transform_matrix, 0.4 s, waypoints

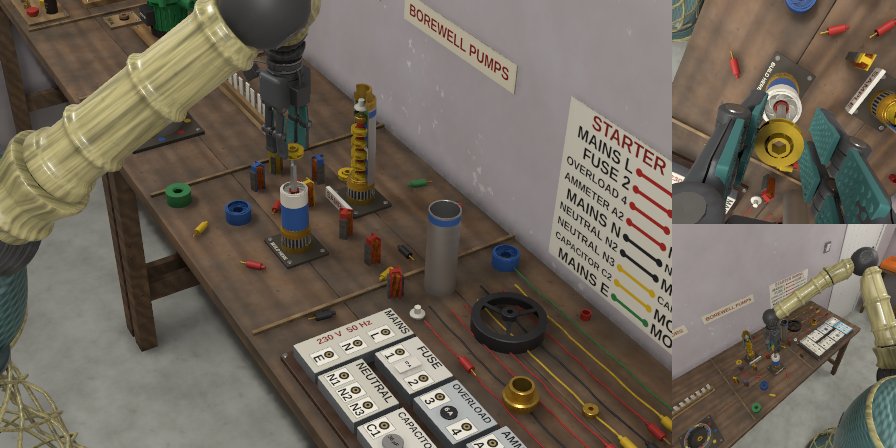R 674 -182 244, 0 0 -100, 100 0 0, 38. Base. Camera -386 -1409 1248, 56 58 -59, 72 -70 -1
matrix: 0.000 1.000 -0.003 0.674 1.000 0.000 -0.002 -0.182 -0.002 -0.003 -1.000 0.244; gripper: 0.038
base: 0.000 0.000 0.000

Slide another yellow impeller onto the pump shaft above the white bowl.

matrix: -0.009 1.000 -0.003 0.673 1.000 0.009 -0.002 -0.181 -0.002 -0.003 -1.000 0.220; gripper: 0.029
